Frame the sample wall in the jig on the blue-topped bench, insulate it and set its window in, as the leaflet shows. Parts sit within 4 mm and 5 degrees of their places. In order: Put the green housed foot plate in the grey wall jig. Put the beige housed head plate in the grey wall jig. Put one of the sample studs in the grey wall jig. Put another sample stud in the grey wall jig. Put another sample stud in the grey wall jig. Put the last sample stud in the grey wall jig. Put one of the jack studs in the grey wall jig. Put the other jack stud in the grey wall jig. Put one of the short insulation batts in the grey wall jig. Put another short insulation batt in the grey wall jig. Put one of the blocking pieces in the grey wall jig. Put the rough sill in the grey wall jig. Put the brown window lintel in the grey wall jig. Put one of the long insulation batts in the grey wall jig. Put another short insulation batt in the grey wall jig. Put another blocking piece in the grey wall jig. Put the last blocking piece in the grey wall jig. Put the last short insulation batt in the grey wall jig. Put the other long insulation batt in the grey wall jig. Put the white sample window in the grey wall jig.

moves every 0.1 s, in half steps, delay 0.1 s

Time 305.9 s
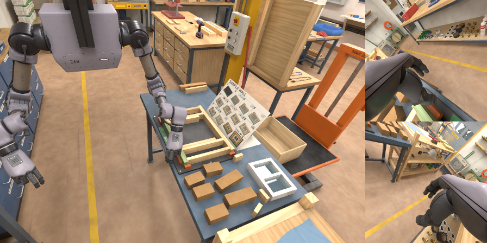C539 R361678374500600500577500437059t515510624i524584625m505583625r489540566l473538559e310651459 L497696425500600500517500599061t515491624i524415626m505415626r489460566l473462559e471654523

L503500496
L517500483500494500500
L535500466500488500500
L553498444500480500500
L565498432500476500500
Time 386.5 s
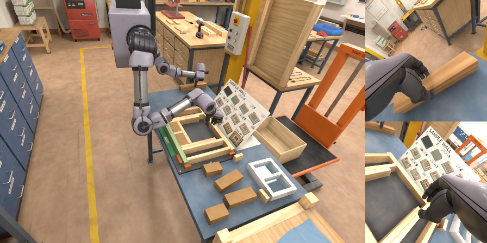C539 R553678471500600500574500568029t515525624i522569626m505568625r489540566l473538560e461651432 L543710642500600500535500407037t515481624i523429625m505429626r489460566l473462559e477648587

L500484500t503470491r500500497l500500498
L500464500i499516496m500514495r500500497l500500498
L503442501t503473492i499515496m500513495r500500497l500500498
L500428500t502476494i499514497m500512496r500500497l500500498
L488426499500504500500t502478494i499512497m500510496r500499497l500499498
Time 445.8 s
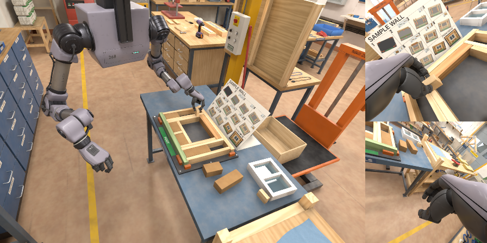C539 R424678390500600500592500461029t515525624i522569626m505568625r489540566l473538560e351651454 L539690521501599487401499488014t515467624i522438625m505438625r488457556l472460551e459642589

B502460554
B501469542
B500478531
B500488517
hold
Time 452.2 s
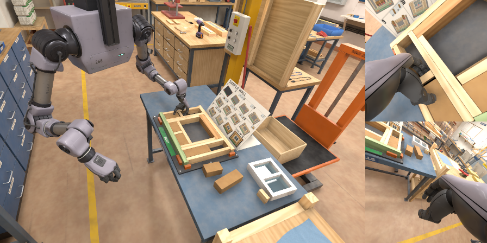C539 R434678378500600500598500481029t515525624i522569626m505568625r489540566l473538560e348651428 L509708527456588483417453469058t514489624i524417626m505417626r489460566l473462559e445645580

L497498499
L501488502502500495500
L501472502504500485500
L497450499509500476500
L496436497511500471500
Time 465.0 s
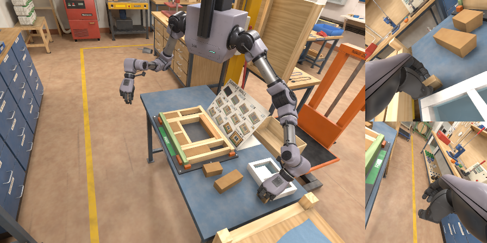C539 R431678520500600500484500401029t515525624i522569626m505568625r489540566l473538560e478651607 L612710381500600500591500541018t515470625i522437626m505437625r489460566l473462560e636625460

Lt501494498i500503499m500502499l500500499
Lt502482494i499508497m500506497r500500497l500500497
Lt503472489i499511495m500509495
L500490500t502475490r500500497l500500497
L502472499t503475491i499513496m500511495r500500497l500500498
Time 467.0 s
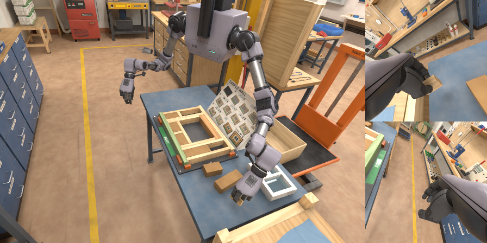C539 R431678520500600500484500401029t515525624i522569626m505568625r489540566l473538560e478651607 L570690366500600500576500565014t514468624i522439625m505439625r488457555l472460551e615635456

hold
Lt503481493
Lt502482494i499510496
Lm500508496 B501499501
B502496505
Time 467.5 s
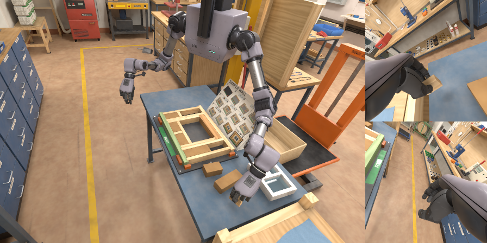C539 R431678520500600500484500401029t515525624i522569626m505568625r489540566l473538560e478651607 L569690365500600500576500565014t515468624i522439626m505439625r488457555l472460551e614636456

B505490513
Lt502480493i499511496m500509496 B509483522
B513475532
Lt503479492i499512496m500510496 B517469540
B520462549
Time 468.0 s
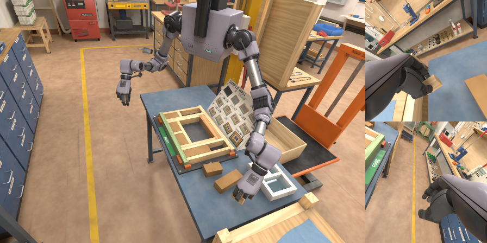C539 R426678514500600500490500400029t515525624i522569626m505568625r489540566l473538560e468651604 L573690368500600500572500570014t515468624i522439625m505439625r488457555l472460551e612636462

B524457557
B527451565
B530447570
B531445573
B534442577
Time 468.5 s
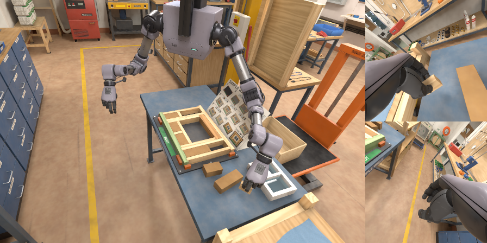C539 R409678492500600500512500401029t515525624i522569626m505568625r489540566l473538560e431651588 L585690381500600500555500584014t515467624i522438625m505439625r488457555l472460551e603636481

B536439581
B536439581
B536438584
B536440582
B535440580
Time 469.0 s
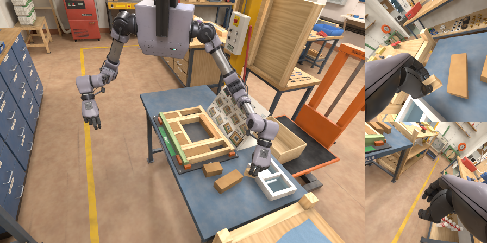C539 R397678460500600500538500407029t515525624i522569626m505568625r489540566l473538560e389651555 L596690400500600500531500595014t515467624i522439625m505439625r488457555l472460551e585636503

B534441579
B532445574
B530448569
B527452563
B523457556
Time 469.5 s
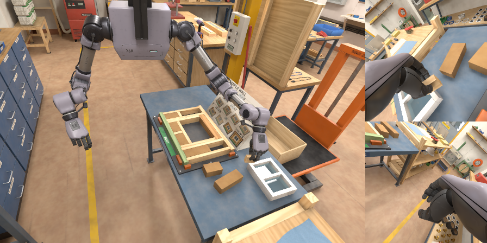C539 R395678420500600500565500424029t515525624i522569626m505568625r489540566l473538560e360651512 L602690424500600500500500600014t515467624i522439625m505439625r488457555l472460551e562636517

B520463549
B517470541
B513476532
B509483522
B505490513
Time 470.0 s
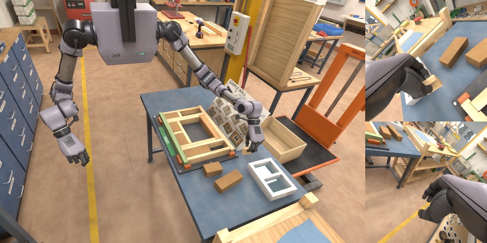C539 R399678398500600500577500436029t515525624i522569626m505568625r489540566l473538560e348651484 L602690437500600500483500599014t515467624i522439625m505439625r488457555l472460551e547636523

hold
hold
hold
hold
hold
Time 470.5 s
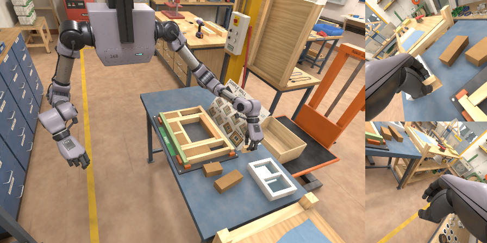C539 R399678395500600500578500438029t515525624i522569626m505568625r489540566l473538560e347651480 L602690440500600500481500598014t515467624i522439625m505439625r488457555l472460551e545636523

hold
L495500503500492500500
L485500505502482499500
L477502508503474501500
L473502508503468501500
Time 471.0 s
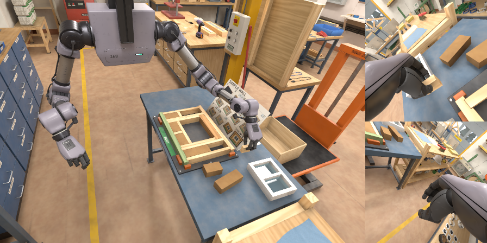C539 R399678395500600500578500438029t515525624i522569626m505568625r489540566l473538560e347651480 L600690440500600501472499596014t515467624i522439625m505439625r488457555l472460551e544637525

L471500509503464501500
L469500510503462501500
L469500510503462501500
L471500509504464498500
L471500509504464498500
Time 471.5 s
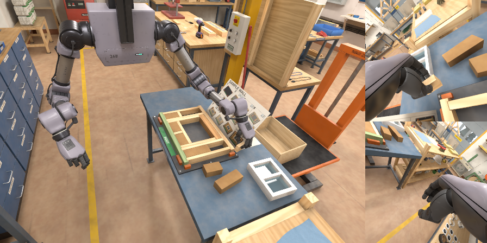C539 R399678395500600500578500438029t515525624i522569626m505568625r489540566l473538560e347651480 L592690443498600503442497581014t515467624i522439625m505439625r488457555l472460551e536643530

L468500508504464498500
L469500510504464500500
L469500510504464500500
L471500509504464498500
L471502509504464498500
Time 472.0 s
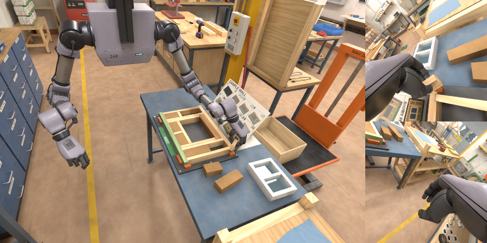C539 R399678395500600500578500438029t515525624i522569626m505568625r489540566l473538560e347651480 L585689446498600505418495558014t515467624i522438625m505439625r488457555l472460551e526649528

L470500507504464498500
L470500507504466498500
L471500509504466500500
L470502512506464499500
L469500510505462497500
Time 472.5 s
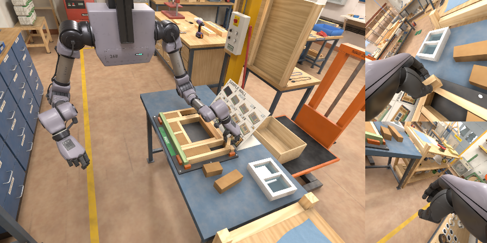C539 R399678395500600500578500438029t515525624i522569626m505568625r489540566l473538560e347651480 L577690448497600507404495528014t515467624i522438625m505439625r488457555l472460551e515654523

L470500507504464498500
L470500507504464498500
L471500509505464497500
L469502510505464497500
L469502510505464497500
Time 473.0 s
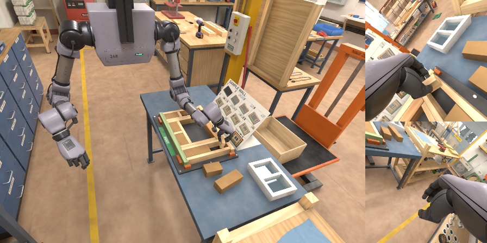C539 R399678395500600500578500438029t515525624i522569626m505568625r489540566l473538560e347651480 L569690451496599509400497494014t515467624i522438625m505439625r488457555l472460551e505656515

L471502509505464497500
L473506508505466497500
L479514507504474498500
L487520506502484499500
L495516503
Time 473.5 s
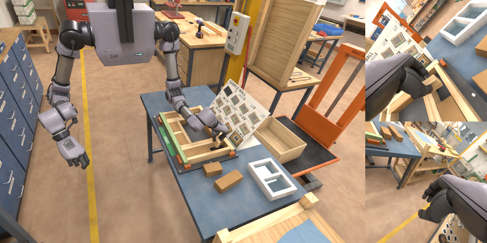C539 R399678395500600500578500438029t515525624i522569626m505568625r489540566l473538560e347651480 L562692453495599512406500466014t515467624i522438625m505439625r488457555l472460551e499656508

hold
hold
hold
L499506498503502496500
L498514496505504491500
L496516497
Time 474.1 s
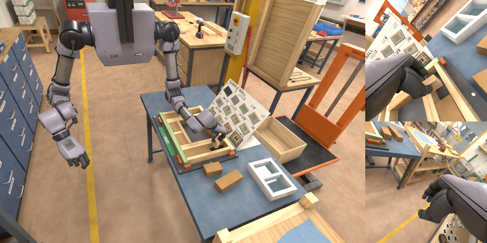C539 R400678395500600500578500438029t515525624i522569626m505568625r489540566l473538560e347651480 L562694453496599512406501465014t515467624i522438625m505439625r488457555l472460551e498656508

L498514501
L502510499
L502506495
L502506495
L500510500497500499500
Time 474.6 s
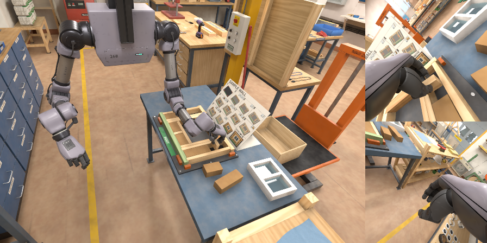C539 R399678395500600500578500438029t515525624i522569626m505568625r489540566l473538560e347651480 L561697452499599514406504466014t515467624i522438625m505439625r488457555l472460551e496656507

L498510505489500496500
L495508509484500494500
L497506508487500495500
hold
hold
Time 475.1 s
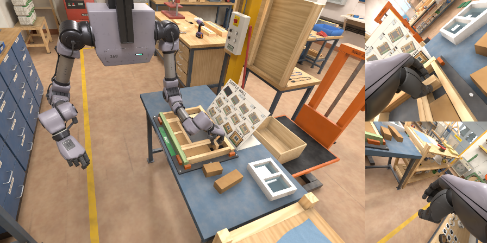C539 R399678395500600500578500438029t515525624i522569626m505568625r489540566l473538560e347651480 L561699453502600506406504466014t515467624i522438625m505439625r488457555l472460551e495657512

hold
L498514501
L499528503497500499500
L499534503495500498500
L500532504495500498500
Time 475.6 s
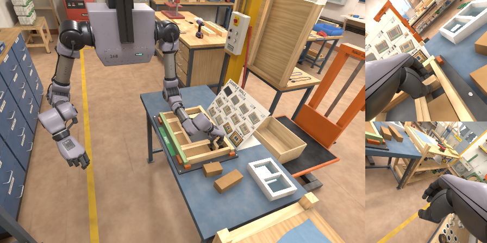C539 R399678395500600500578500438029t515525624i522569626m505568625r489540566l473538560e347651480 L561702453503600504406504466014t515467624i522439625m505439625r488457555l472460551e494657513

L499524503
L500514500
L500506500
hold
hold
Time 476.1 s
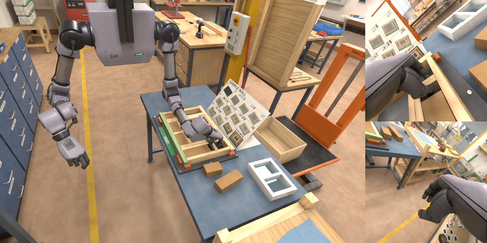C539 R399678395500600500578500438029t515525624i522569626m505568625r489540566l473538560e347651480 L561707454504600502406504466014t515467624i522438625m505439625r488457555l472460551e494658515

hold
L500502500t501484495i499510497m500508497
L498502501t500495499i500503499m500503499
Lt500501500i500499500m500499500
hold
Li500499500m500499500
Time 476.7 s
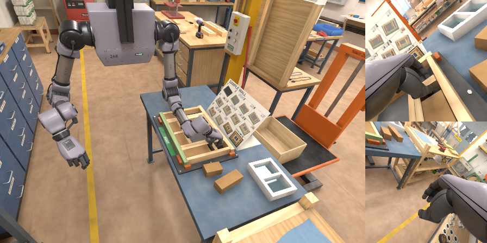C539 R399678395500600500578500438029t515525624i522569626m505568625r489540566l473538560e347651480 L561708454504600502406504466015t515469624i522438625m505438625r488457555l472460551e493658515

L501500502499500503500t500500499i500499500m500499500
L505490502493500514500t500503500i500497500m500497500
L508480503489498527500t500507500i501493500m500493500r500501503l500501502
L504486500486498535500t500510500i501491500m500491500r500501505l500501504
L496500497487500539500t500511500i501490500m500489500r500501505l500501504
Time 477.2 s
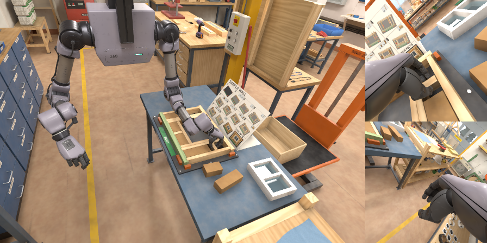C539 R399678395500600500578500438029t515525624i522569626m505568625r489540566l473538560e347651480 L561706454494600498406493465024t515472624i522433626m505434625r488457556l472460551e497657517

L490510498487500539500t500511500i501490500m500489500r500501505l500501505
L490514498486500537500t500511500i501490500m500489500r500501505l500501504
L488514497488500532500t500511501m500494500r500501504l500501504
L485510496490500527500t500505500m500497500r500501503
L481504493
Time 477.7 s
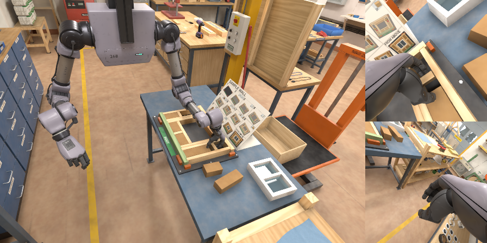C539 R399678395500600500578500438029t515525624i522569626m505568625r489540566l473538560e347651480 L558707453464592487413462468054t515487624i524419626m505418625r489459564l473462558e509655521

L478502490498500505500
L475500489
L483500492
L489500496
L497498499502500499500
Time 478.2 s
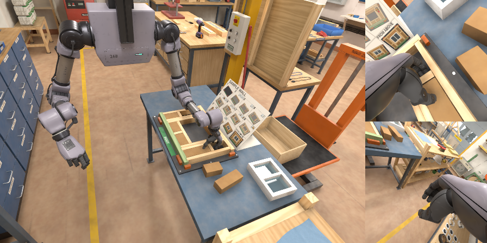C539 R399678395500600500578500438029t515525624i522569626m505568625r489540566l473538560e347651480 L552708451456588483417453469058t515490624i524417626m505417625r489460566l473462559e508656521

L501488502503500492500
L503472501506500484500
L498448501509500476500
L496432497511500471500
L495454498509500481500
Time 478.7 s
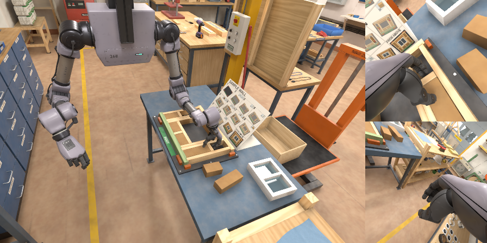C539 R399678395500600500578500438029t515525624i522569626m505568625r489540566l473538560e347651480 L553702451466593487413463467059t515490624i524417626m505416625r489460566l473462559e503657519

hold
hold
L500500500500500500500
L501500497t500501500i500499500m500499500
L501500493498508496500t500503500i500497500m500497500
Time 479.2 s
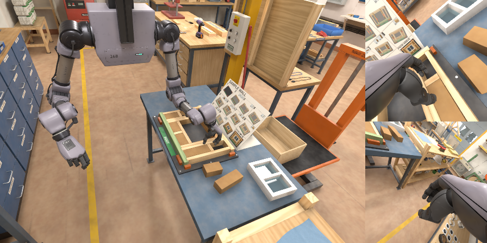C539 R399678395500600500578500438029t515525624i522569626m505568625r489540566l473538560e347651480 L552696451474596491410472466059t515490624i524417626m505416625r489460566l473462559e499657516

L501500488496518495500
L498500481495528494500
L501500478494532492500
L501500473493536490500
L501500473493538490500
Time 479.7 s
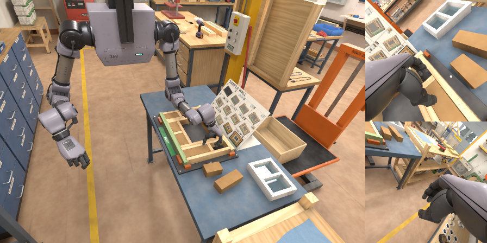C539 R399678395500600500578500438029t515525624i522569626m505568625r489540566l473538560e347651480 L553696447477597492404476484064t515493624i524414626m505414625r489460566l473462559e497657516

L501500473494538492500
L502500475494536492500
L502500475494538492500
L499500474494538492500
L501500473494536492500
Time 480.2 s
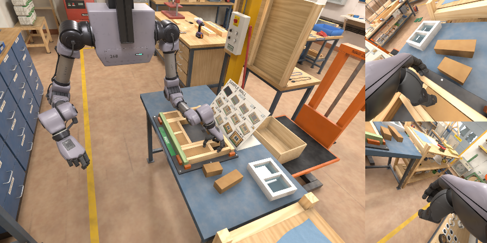C539 R399678395500600500578500438029t515525624i522569626m505568625r489540566l473538560e347651480 L553696440482598494403484519064t515493624i524414626m505414625r489460566l473462559e496658518

L502500475496536491500
L502500475497538493500
L500500476497538493500
L502498475497536493500
L502498475497538493500
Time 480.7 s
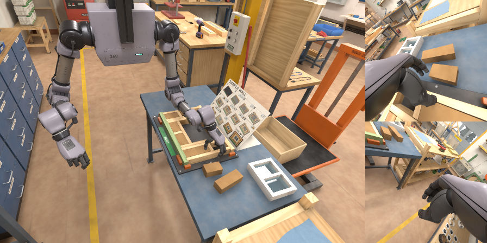C539 R399678395500600500578500438029t515525624i522569626m505568625r489540566l473538560e347651480 L553696433488599496415492552064t515493624i524414626m505414625r489460566l473462559e498658518

L501500473498538492500
L501500473498538492500
L501498473499536494500
L502498475499538494500
L502500475499538494500
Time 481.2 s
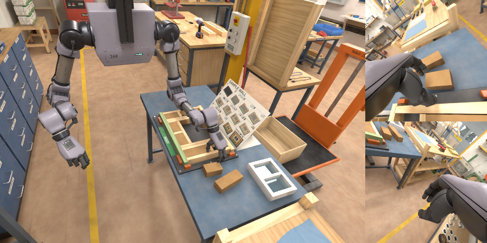C539 R399678395500600500578500438029t515525624i522569626m505568625r489540566l473538560e347651480 L554696426494600498438498578064t515493624i524414626m505414625r489460566l473462559e501657516

L502502475499538494500
L501508473500538496500
L500516476500534496500
L500526485500522496500
L499532494501510497500
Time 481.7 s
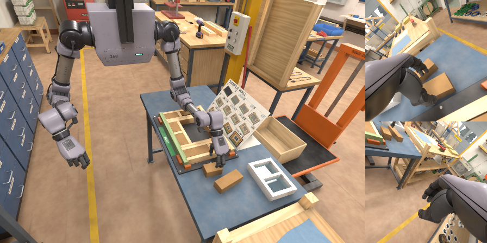C539 R399678395500600500578500438029t515525624i522569626m505568625r489540566l473538560e347651480 L555698420499600500468500595064t515493624i524414626m505414625r489460566l473462559e507655512

L500522500
L500508500
hold
hold
hold
hold
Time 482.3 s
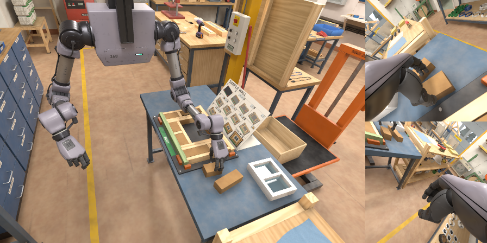C539 R399678395500600500578500438029t515525624i522569626m505568625r489540566l473538560e347651480 L554702419500600500472500596064t515493624i524414626m505414625r489460566l473462559e507655511

L500514500
L497528499
L497530499
L498526501
L501522502
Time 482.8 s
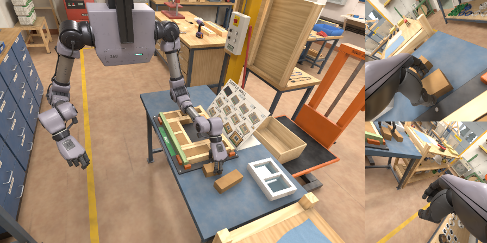C539 R399678395500600500578500438029t515525624i522569626m505568625r489540566l473538560e347651480 L554707419500600500472500596064t515493624i524414626m505414625r489460566l473462559e506655510

L501518502
hold
L499502498
hold
hold
